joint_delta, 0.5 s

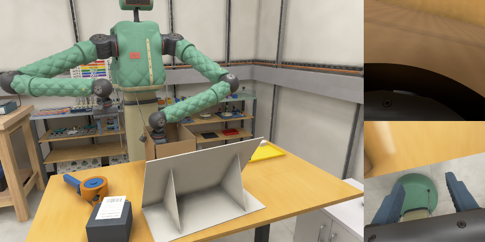R joints 58 58 -74 122 69 -89 62, 622 -261 201, 0 0 -100, 0 -100 0, 60. L joints 63 25 -94 97 63 -78 -14, 682 -30 35, 0 0 -100, -100 0 0, 57. Torso joints 829. Base. Camera 1733 -239 570, -91 29 -30, 31 95 -3

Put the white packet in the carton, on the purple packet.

L500502500501500500499500 B500500500
